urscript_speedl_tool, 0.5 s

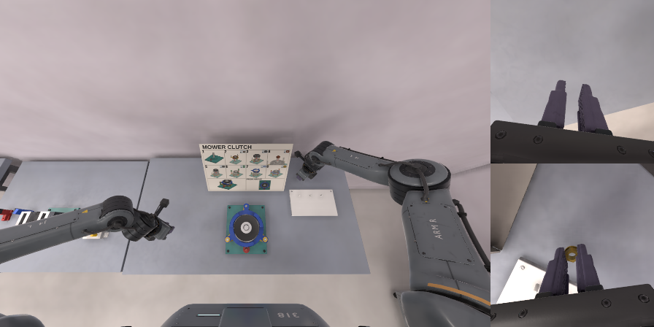R 306 856 287, 0 100 0, 73 0 68, 16. L -326 744 21, 0 100 0, 87 0 -50, 20. Base. Head 0 67. Camera 901, 0 92 39, 100 0 0

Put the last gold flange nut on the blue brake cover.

speedl(in_tool([0.002, -0.008, -0.214, 0.00, 0.00, 0.00]), a=5) # right
rq_move(255) # right
speedl(in_tool([0.000, 0.000, 0.000, 0.00, 0.00, 0.00]), a=5) # left
rq_move(199) # left
set_base([0.000, 0.000, 0.000])
set_head([0.00, 0.00])
